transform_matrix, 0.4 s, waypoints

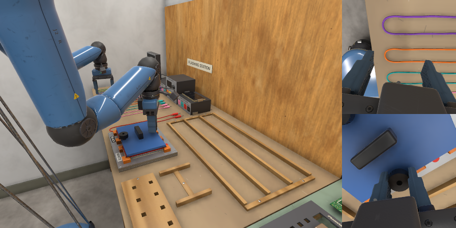R 430 -153 51, 0 0 -100, 82 57 0, 30. L 570 317 77, 0 0 -100, 76 -65 0, 76. Base. Camera -53 -600 405, 73 54 -42, 59 -81 -2
right matrix: -0.569 0.822 0.001 0.430 0.822 0.569 0.001 -0.153 0.000 0.001 -1.000 0.051; gripper: 0.030
left matrix: 0.651 0.759 0.004 0.570 0.759 -0.651 0.002 0.317 0.004 0.002 -1.000 0.077; gripper: 0.076
base: 0.000 0.000 0.000

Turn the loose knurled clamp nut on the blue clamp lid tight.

right matrix: 0.269 0.963 0.001 0.431 0.963 -0.269 0.000 -0.153 0.000 0.001 -1.000 0.051; gripper: 0.019
